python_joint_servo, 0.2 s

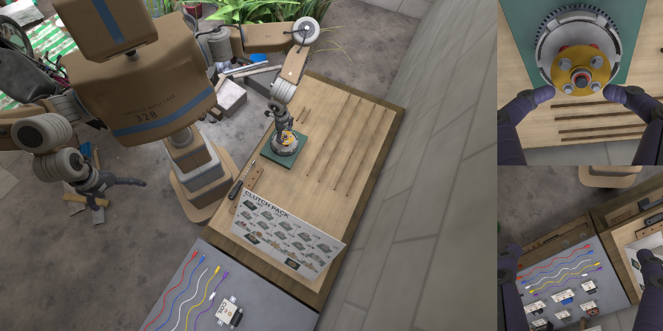R joints 144 27 -112 105 -83 46 72, 340 -228 1274, 0 0 -100, 0 100 0, 126, tips 0 -74 146, 0 74 147. L joints 103 68 -125 129 -71 -24 88, 293 427 979, 16 15 -97, -49 87 6, 50, tips 0 32 134, 0 -35 139. Torso joints 630. Base. Camera 715 34 1961, -35 16 -92, 49 87 -4
right.servo_j([2.509, 0.468, -1.961, 1.839, -1.447, 0.804, 1.255])
right.gripper.move(0.126)
right.move_thumb(0.000, -0.074, 0.146)
right.move_index(0.000, 0.074, 0.147)
left.servo_j([1.794, 1.181, -2.188, 2.246, -1.238, -0.411, 1.530])
left.gripper.move(0.050)
left.move_thumb(0.000, 0.032, 0.134)
left.move_index(0.000, -0.035, 0.139)
torso.move(0.630)
base.move(0.000, 0.000, 0.000)

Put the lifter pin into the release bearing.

right.servo_j([2.508, 0.468, -1.961, 1.838, -1.447, 0.804, 1.255])
left.servo_j([1.856, 1.188, -2.148, 2.179, -1.285, -0.318, 1.467])
left.gripper.move(0.079)
left.move_thumb(0.000, 0.048, 0.146)
left.move_index(0.000, -0.048, 0.146)
